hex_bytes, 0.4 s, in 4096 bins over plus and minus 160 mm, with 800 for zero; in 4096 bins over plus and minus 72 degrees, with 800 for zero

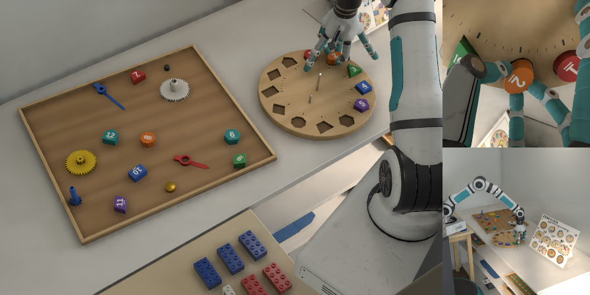R 324 1274 1303, 0 100 0, -24 0 97, 26, tips 0 -21 146, 90 -29 145, 13 17 147, -12 17 146, -98 -32 141. Base. Camera 1316, 1 79 61, 100 -2 0

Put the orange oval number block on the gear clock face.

8007FF85D800800800EE5800800800800800800800800800800800800800800800800800800
